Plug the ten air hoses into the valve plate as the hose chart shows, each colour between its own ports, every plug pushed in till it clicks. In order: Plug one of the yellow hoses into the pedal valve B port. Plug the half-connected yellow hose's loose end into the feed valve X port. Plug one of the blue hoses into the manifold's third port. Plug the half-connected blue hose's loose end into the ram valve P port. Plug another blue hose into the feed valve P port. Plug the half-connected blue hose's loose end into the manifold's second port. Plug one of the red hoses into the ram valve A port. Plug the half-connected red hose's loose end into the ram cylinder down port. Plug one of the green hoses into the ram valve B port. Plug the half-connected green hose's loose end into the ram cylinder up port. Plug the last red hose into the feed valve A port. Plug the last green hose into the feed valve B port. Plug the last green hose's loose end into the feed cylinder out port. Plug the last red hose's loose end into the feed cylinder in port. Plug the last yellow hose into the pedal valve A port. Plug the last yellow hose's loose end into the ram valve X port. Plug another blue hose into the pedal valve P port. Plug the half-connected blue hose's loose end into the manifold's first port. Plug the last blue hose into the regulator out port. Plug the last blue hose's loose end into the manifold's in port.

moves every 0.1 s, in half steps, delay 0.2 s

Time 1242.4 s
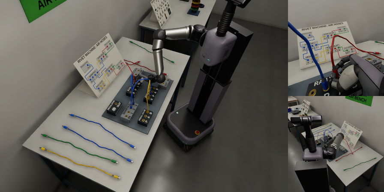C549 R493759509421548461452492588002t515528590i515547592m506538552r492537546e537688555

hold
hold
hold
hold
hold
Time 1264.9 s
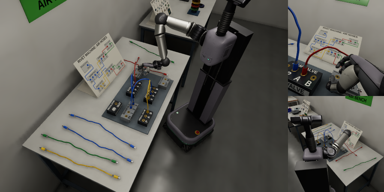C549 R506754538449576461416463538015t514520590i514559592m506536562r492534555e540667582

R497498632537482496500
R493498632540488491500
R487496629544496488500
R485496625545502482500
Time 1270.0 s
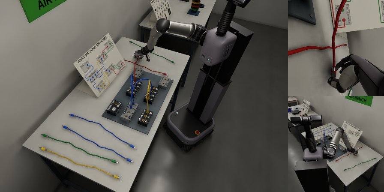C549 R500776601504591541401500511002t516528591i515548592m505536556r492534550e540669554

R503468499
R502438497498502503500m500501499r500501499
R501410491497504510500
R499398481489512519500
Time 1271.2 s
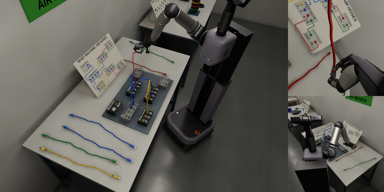C549 R498750586484598511410481540003t516528591i515548592m505538552r492536547e553643558

R504494414454526531500
R506498413453524533500
R508500414453524533500
R510500415455522534500
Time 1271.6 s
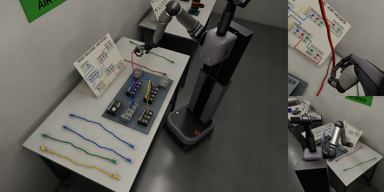C549 R497748570465593488424479561003t516528591i515548592m505538552r492536547e553642562

R512502416454522536500
R513502417454524536500
R514506420452524535500
R513510426454526531500
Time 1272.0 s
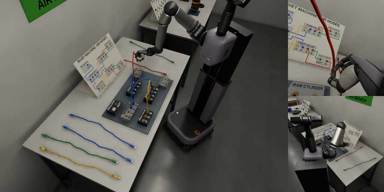C549 R498748557447580473435483574003t516528591i515548592m505538552r492536547e548648564

R512514435457524526500
R509520449466522519500
R508526466474518513500
R505526480484512507500
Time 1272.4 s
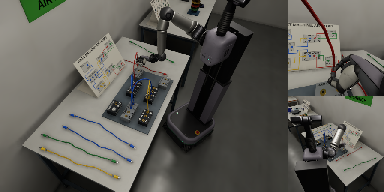C549 R499750544429560463450495587003t516528591i515548592m505538552r492536547e543657562

hold
hold
hold
hold
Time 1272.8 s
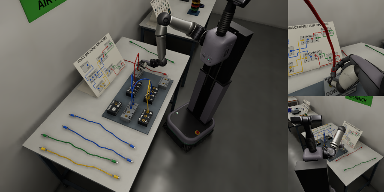C549 R499753542425555463455499589003t517528591i515548592m505538552r492536547e541662561

R496504495505500491500
R487512490510500483500
R483520485514500476500t501526480i506475478r500501500
R485524486514500476500
R492522491
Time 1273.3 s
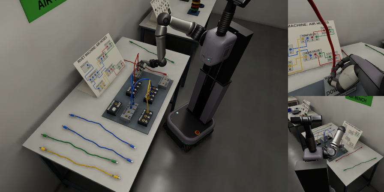C549 R498755541429562465455499589003t516528591i515548592m505538552r492536547e541662560

R496518495505500491500
R500514500
R502512501
R502508501
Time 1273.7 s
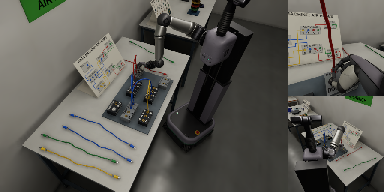C549 R496759540434568468455498589003t514528591i515549592m505538552r492537547e541663558

R500504500
R503504499
R504504498
R502506497
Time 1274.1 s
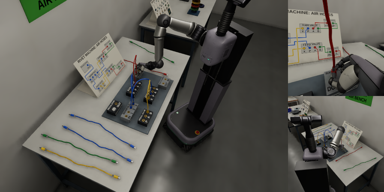C549 R496760540434568468455498589003t514528591i516549592m505538552r492537547e541664558

R501508498
hold
R501502498
hold
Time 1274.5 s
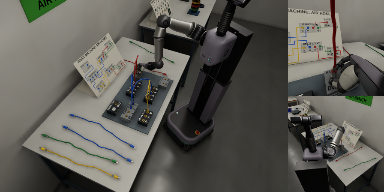C549 R496761540434568468455498589002t514528591i516549592m505538552r492537547e540665558

hold
R503510499502500501500
R503516499
R503518499
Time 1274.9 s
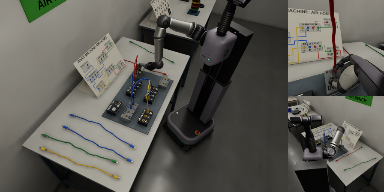C549 R496761540434568468455498589002t514528591i516549592m505538552r492537547e540665558

hold
hold
hold
hold
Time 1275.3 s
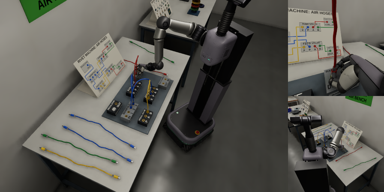C549 R496762540433568469455497589002t514528591i516549592m505538552r492537547e540666557

hold
hold
hold
R503514502501484498500
R502520504501468498500
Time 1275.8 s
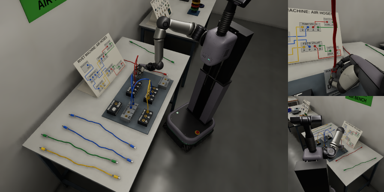C549 R496762540433568469455497589002t514528591i516549592m505538552r492537547e540666557

R502522504501456498500
R502520504501452498500
R501518503499450497500
R501516503499456497500t503525481
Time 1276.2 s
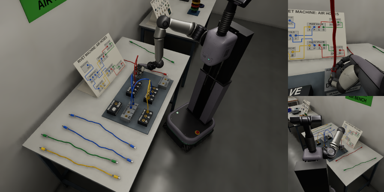C549 R496763540440567456438497579002t516528590i516549592m505538552r492537547e540666560

R502516501499482497500
R504514498501512498500
R506514497502534497500
R507514495502542497500
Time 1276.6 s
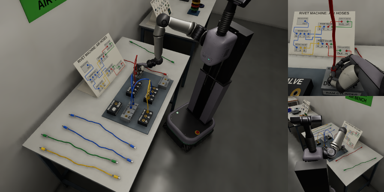C549 R496764540446567449430497571003t518528590i516549592m505538552r492537547e539665563

R507514495500532496500
hold
hold
R504514498501502498500
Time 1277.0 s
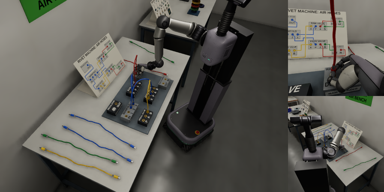C549 R497764540439568459443497582002t518528590i516549592m505538552r492537547e539666559

hold
hold
hold
R504516498499516497500
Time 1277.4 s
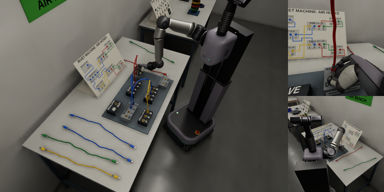C549 R497764540438568460443497582002t518528590i516549592m505538552r492537547e539667559

R505520496499526497500
R505520496499512497500
R502520497501486498500
R501518498501464498500
R500516500501454498500
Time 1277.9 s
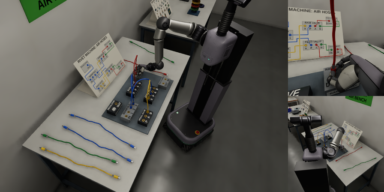C549 R497765540436567464448497586002t520528590i516549592m505538552r492537547e539668557

R500514500499452497500
R500514500500456496500
R501514498500482496500
R504514498501508498500
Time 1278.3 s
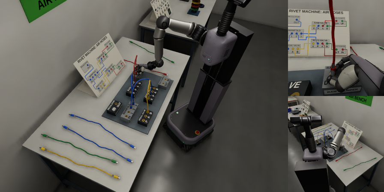C549 R497765540445567450431497572002t520528590i515549592m505538552r492537547e539667562

R505514496501518498500
R505514496501514498500
hold
hold
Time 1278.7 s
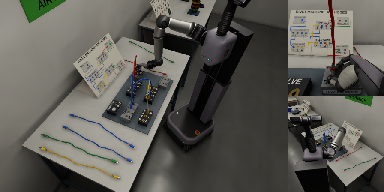C549 R497765540445567451431496572002t520528590i515549592m505538552r492537547e539667561

hold
R504506498t499520488i504479485
R503500499500500500500t499507497i501492496
R503498499t500499500i500501500
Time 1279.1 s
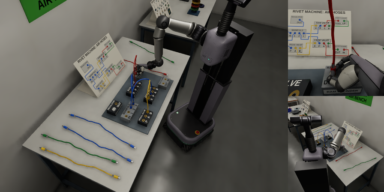C549 R497765540444567452432496573002t520528590i516549592m505538552r492537547e539667561

R504496500t500498500i500502500
R516494509t500496500i500504500
R526492520t500496500i500504500
R532488525508500509500t497493500i499509499m500499504r500498503
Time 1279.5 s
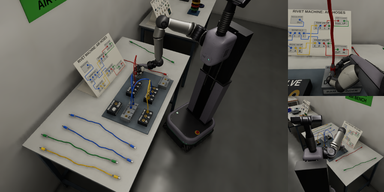C549 R498765541444567452432497573007t520525590i515552592m505538552r492537547e539666561

R530486524518500517500t496495501i499507500m500498506r500499504
R524486519524500523500t495497501i499504500m500499507r500499504
R518488513524500523500m500500505r500499505
R512492507517500515500m500500504
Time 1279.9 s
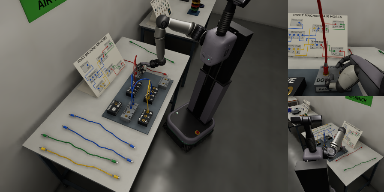C549 R502763545439567457433486573015t516520590i514559592m505536558r492535551e539667560

R507494504509500508500t499500500r500499503
hold
hold
hold
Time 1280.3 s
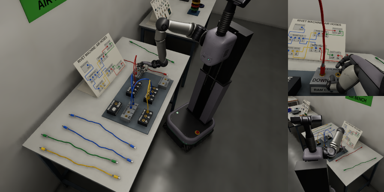C549 R503762546435566461434476571015t515520591i514559592m505536562r492534555e539668557

hold
R492500493492500491500
R485500486484500479500
R477500480478500471500
R476500477477500468500
R476502477484500477500
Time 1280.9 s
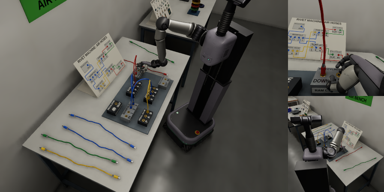C549 R501762544441568457432487573015t514520591i514559592m505536562r492534555e540665560

R476504474
R481504477
R485502482
hold
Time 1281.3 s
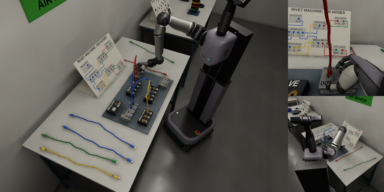C549 R497763540448571452432500573015t514520591i514559592m505536562r492534555e540663563

R498498496
hold
hold
Rt500505500i500495500
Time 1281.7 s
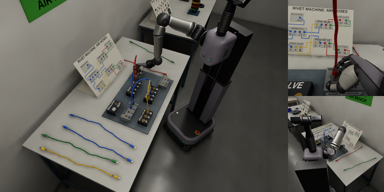C549 R495763539448571452432500573015t514520591i514559592m505536562r492534555e540663562

hold
Ri501495500
Ri501495500
Rt500501500i501495500
Rt500502500i500495500
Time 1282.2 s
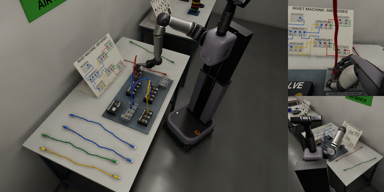C549 R495763539448571452432500573007t515525591i515553592m505536562r492534555e540663562

Rt500503500i500495500
Rt500503500i500500499
Rt501509495i502490494m500500499r500500499
Rt502519488i504481486m500500498r500500498
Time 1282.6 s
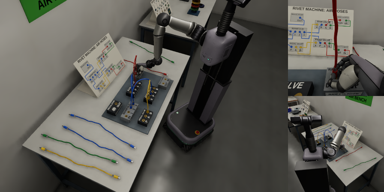C549 R495763539448571452432500573004t515526591i515549592m505536562r492534555e540663562

Rt504525481i506476479m500500497r500500497
Rt504525482m500500497
Rt504526481i506475478m500500497r500500498
Rm500500497r500500498
